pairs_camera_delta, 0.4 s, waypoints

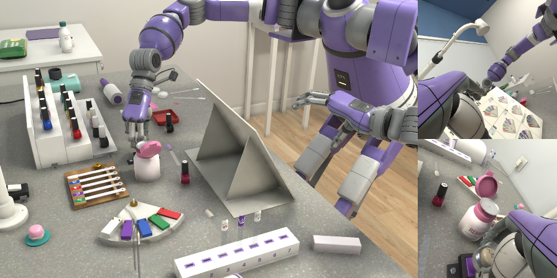R -185 4 1127, -1 88 48, -21 47 -86, 33, tips 14 23 124, 26 70 125, 6 72 125, -10 43 56. L 244 -35 900, -46 38 80, 59 80 -5, 96, tips 15 12 123, 21 -106 124, 4 -106 125, -13 -107 122. Base. Camera 613, 1 -88 -48

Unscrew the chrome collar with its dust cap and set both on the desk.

R: position x=+0 y=+1 z=+1 rotation rx=-0.1 ry=+11.8 rz=+6.5 grip=+5 thumb thumb_x=+0 thumb_y=-3 thumb_z=+0 index index_x=+0 index_y=+3 index_z=+0 middle middle_x=+0 middle_y=+3 middle_z=+0 ring ring_x=+0 ring_y=+0 ring_z=+0 | L: position x=+0 y=+0 z=+0 | base forward=+0 left=+0 turn_left=+0.0
